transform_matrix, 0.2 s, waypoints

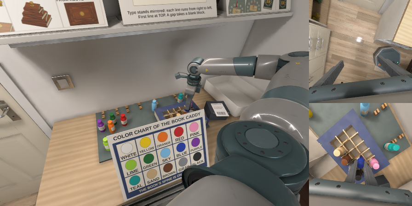R 398 -630 124, 0 0 -100, 34 -94 0, 23. L 436 545 332, 0 0 -100, 0 -100 0, 128. Base. Head -45 42. Camera 112 -60 694, 52 -53 -67, -71 -71 0
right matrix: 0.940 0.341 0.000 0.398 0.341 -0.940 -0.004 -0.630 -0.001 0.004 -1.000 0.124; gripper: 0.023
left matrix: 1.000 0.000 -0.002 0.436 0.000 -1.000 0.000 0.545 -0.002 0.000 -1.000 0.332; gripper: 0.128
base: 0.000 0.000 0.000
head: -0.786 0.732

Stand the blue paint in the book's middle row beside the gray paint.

right matrix: 0.940 0.342 0.006 0.398 0.342 -0.940 0.003 -0.630 0.007 0.000 -1.000 0.114; gripper: 0.040
left matrix: 1.000 0.000 -0.002 0.435 0.000 -1.000 -0.001 0.545 -0.002 0.001 -1.000 0.332
head: -0.785 0.732
